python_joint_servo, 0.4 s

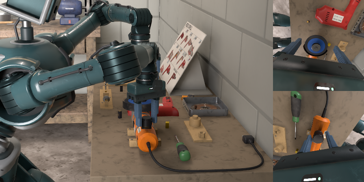R joints 113 27 -102 110 -72 82 -43, 389 -60 896, 1 0 -100, -84 -54 -1, 46. L joints 128 48 -106 116 118 -91 -21, 373 186 968, 0 0 -100, 100 8 0, 110. Torso joints 253. Base. Camera 337 -1363 1367, 2 96 -28, 100 -1 1
right.servo_j([1.974, 0.463, -1.774, 1.913, -1.250, 1.439, -0.752])
right.gripper.move(0.046)
left.servo_j([2.239, 0.844, -1.854, 2.023, 2.054, -1.593, -0.368])
left.gripper.move(0.110)
torso.move(0.253)
base.move(0.000, 0.000, 0.000)

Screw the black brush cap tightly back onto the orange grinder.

right.servo_j([1.905, 0.474, -1.696, 1.909, -1.289, 1.501, -1.598])
right.gripper.move(0.006)
left.servo_j([2.239, 0.844, -1.853, 2.022, 2.056, -1.595, -0.369])
